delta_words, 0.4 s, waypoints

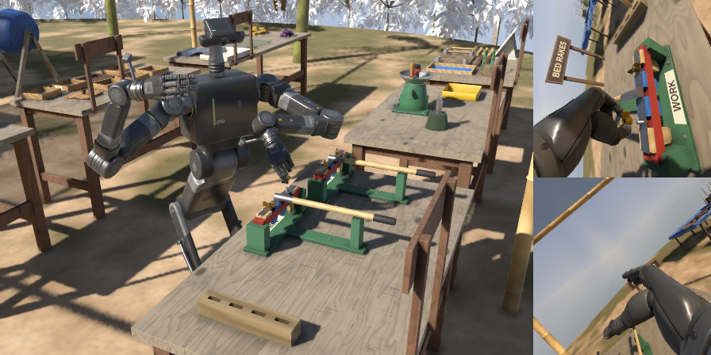R -240 361 1530, 96 1 29, 28 -28 -92, 96, tips 15 -12 123, 21 106 124, 4 106 125, -13 107 122, -28 104 102. L 52 767 1691, 45 89 2, -4 0 100, 5, tips 15 -32 124, 16 -58 125, 7 -45 63, -10 -43 56, -22 -42 51. Base. Camera 945, -1 41 91, 100 2 0

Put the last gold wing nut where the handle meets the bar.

R right 0 tipaway 0 L down 8 tipaway 0 close 5t502488496i502511496m500500501r501501501l501501501 B500500500
